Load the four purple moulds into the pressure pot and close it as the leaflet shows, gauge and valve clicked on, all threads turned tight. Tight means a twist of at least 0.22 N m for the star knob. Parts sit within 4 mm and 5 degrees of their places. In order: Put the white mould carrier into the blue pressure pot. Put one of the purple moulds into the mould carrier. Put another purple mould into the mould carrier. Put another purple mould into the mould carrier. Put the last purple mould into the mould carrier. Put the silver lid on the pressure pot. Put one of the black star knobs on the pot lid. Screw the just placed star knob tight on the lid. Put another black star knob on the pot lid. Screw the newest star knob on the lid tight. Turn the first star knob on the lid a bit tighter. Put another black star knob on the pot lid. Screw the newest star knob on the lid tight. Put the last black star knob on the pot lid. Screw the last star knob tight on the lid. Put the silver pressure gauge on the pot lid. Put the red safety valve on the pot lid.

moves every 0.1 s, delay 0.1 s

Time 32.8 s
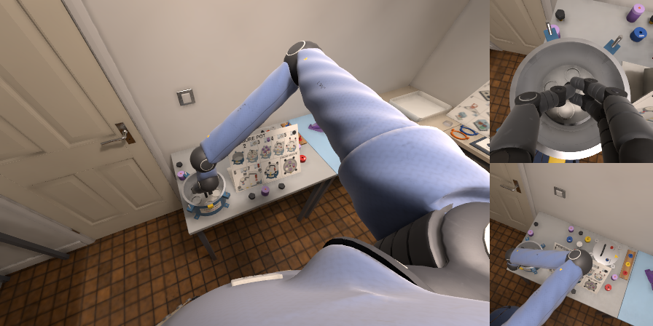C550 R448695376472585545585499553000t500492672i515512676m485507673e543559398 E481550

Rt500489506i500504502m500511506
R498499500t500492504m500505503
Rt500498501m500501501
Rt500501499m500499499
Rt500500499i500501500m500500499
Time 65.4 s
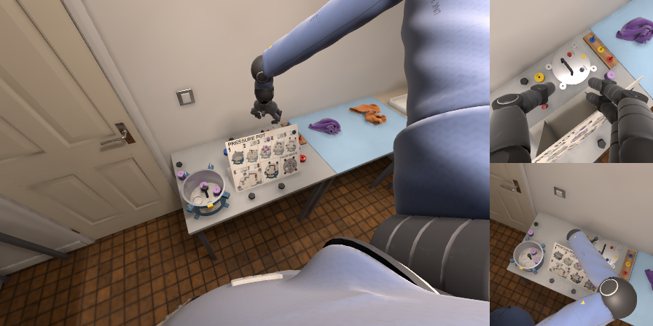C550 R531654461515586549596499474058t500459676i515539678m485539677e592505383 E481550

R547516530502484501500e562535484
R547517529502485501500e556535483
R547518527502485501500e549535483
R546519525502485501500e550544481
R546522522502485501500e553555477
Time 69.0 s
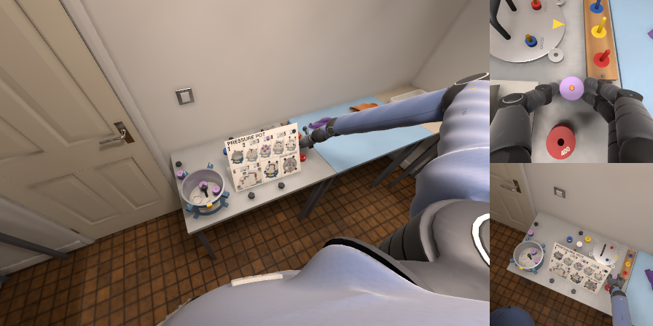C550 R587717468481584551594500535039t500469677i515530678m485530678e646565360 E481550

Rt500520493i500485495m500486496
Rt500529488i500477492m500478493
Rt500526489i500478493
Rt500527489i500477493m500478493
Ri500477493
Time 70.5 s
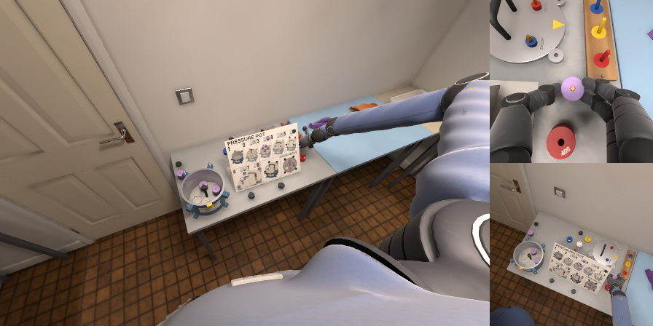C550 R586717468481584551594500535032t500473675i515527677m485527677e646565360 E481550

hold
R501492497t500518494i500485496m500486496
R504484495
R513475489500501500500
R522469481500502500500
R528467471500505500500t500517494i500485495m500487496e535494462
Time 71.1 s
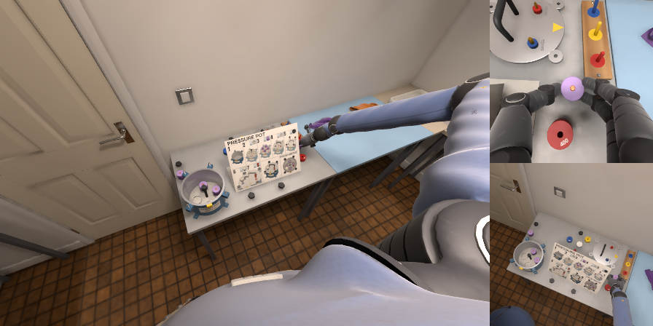C550 R590710465482584552594499534033t500472676i515528678m485527677e654560352 E481550

R528468463500508500500e537496456
R520470456499513500500
R507470453499517501500
R489476452499521500500
R474480453499525500500
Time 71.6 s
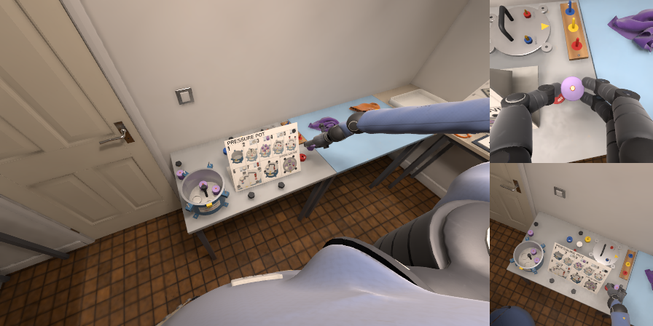C550 R600694445493584554599500513033t500472676i515528678m485527677e669557332 E481550

R466483461499525500500e485493522
R467488470499523499500
R467490475499521499500
R468492476499520499500
R469491478499520499500e456497551
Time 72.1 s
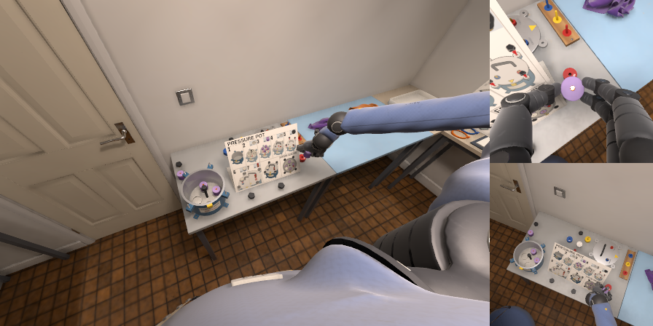C550 R587689428513584552597500475033t500472676i515528678m485527677e662557343 E481550

R469492479499520499500e450497554
R468492480499520499500e445496554
R467492480499520499500
R466492480499520499500
R466493480499520498500e434494547
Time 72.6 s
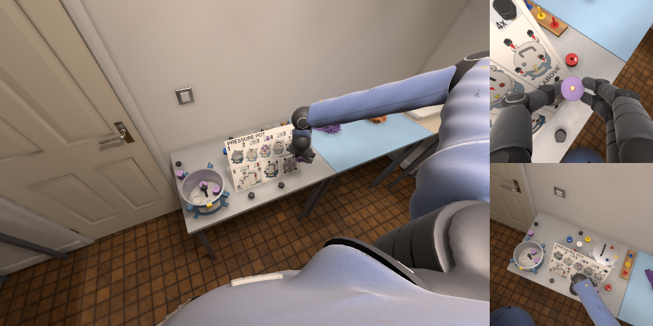C550 R570684416530585544581501441033t500472676i515528678m485527677e633554372 E481550

R468493481499519498500
R470493483499518499500e430470537
R472494483499517499500e431468531
R468492482499519499500e432472526
R464492478498523499500e430477522
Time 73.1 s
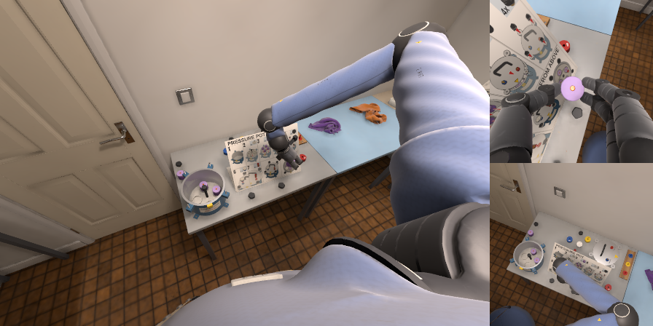C550 R556681407543584532559501419033t500472676i515528678m485527677e599541389 E481550

R459490476499525499500e431480518
R454490473499528500500e432483514
R451490470498530500500e429477509
R449489469498531500500e428469504
R449489467499531500500e440475500
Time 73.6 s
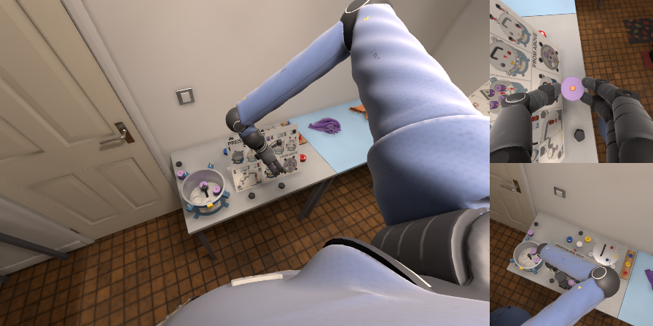C550 R534677393553585508514500401033t500472676i515528678m485527677e562528395 E481550

R451486467499531500500e455480498
R453488466499532501500e472493499
R454489466499532501500e488505501
R454490466499531501500e498514503
R453491466499531501500e501517503
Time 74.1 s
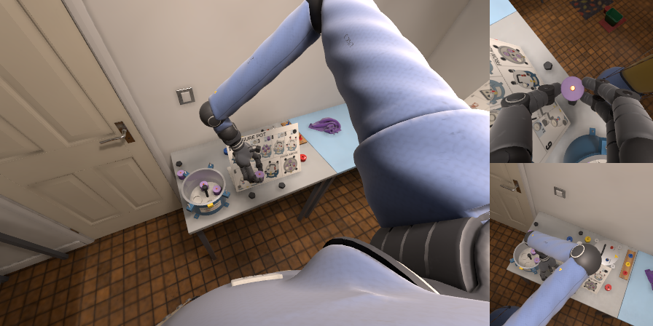C550 R511671376548585479460501409033t500472676i515528678m485527677e550525396 E481550

R451491467498531501500
R449494470498530501500
R447498475499528501500
R445505484499524501500e490526503
R444512494499520501500
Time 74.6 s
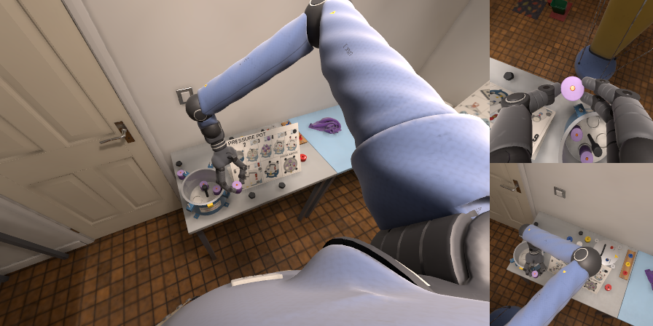C550 R484669361531585458420500441033t500472676i515528678m485527677e549535397 E481550

R445518505500516501500
R448525512500511501500
R453531516500506501500
R460536515500503501500e460529496
R473543509e467530495
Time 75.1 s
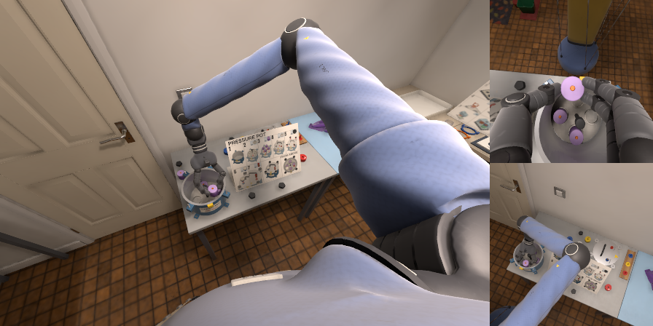C550 R461680365522585452409500458033t500472676i515528678m485527677e536547397 E481550

R485548502501501501500e478537496
R495550496e490543496
R499546494
R500536494
R499523497
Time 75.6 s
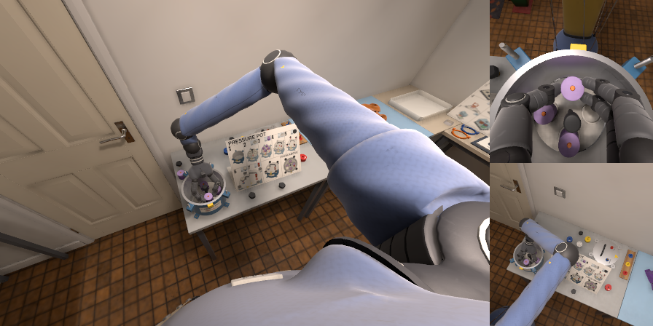C550 R454706366521585451409499459033t500472676i515528678m485527677e525568395 E481550

R499510498
hold
hold
hold
hold
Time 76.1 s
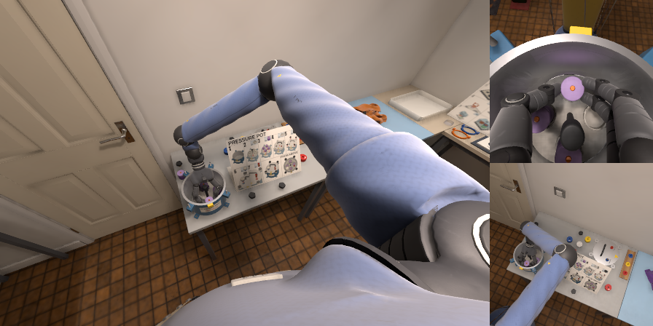C550 R454710366521585452409499459033t500472676i515528678m485527677e525570394 E481550

R499500499m500486495
hold
R500500498
hold
R500499499
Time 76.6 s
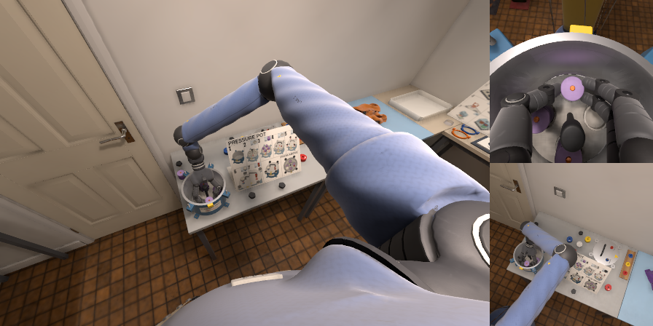C550 R454711366520585452409499459033t500472676i515528678m485527677e525570394 E481550

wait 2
R500500499
R501502499
R501503499
R500504499
R499504499
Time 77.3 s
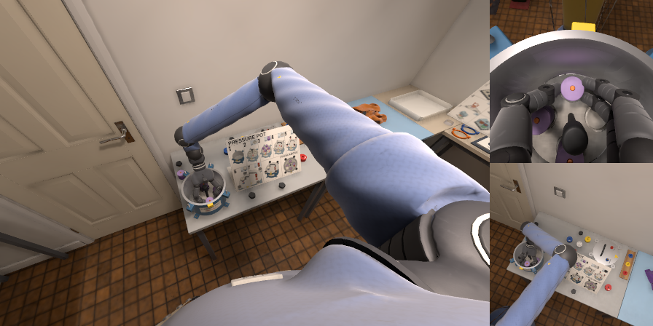C550 R454712366520585452409499459033t500472676i515527678m485527677e524571394 E481550

R499504499
R500498499
R500498499
hold
hold
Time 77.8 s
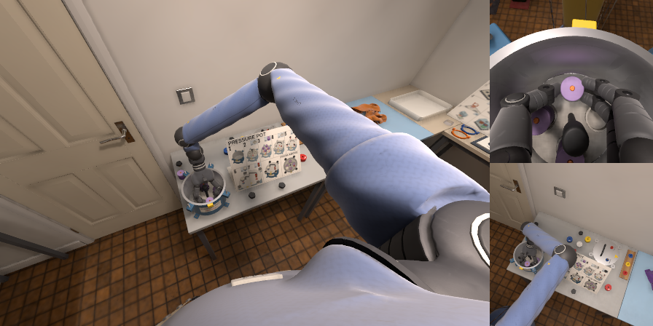C550 R454713366521585452409499459033t500472676i515527677m485527677e524572394 E481550

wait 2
Rt500510497i500492498m500492498
Rt500501500i500499500m500499500
Rt500499500i500501500m500501500
Rt500498500i500502500m500502500
Rt500497500i500503500m500503500
Rt500495500i500504500m500505500
Rt500495500i500505500m500506500
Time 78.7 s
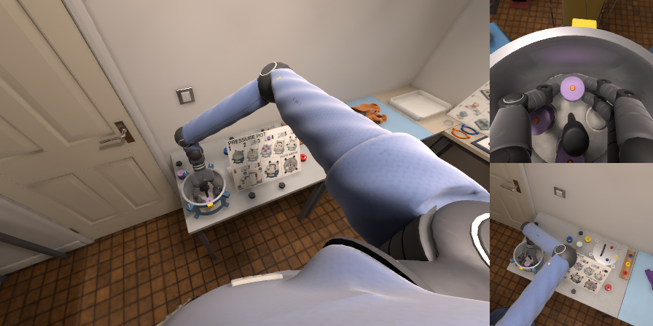C550 R454713366520585452409499459040t500468676i515531678m485530677e524571394 E481550

Rm500504500
Ri500502500
hold
hold
Rm500500501
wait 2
R499490499
R499480499
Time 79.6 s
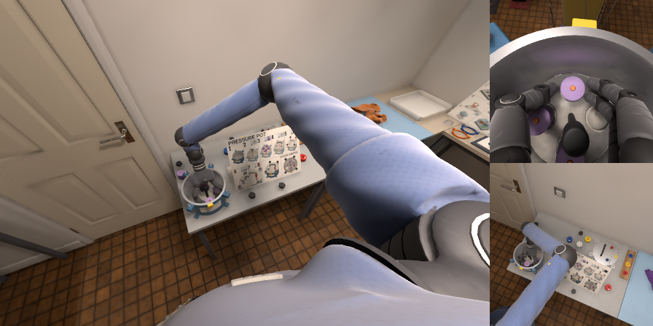C550 R454711366520585452409499459049t500464676i515535678m485535678e525571394 E481550

R498466502
R497456504
R494449510e500465503
R492451516t500495500i500504500m500505500
R485459529499502499500
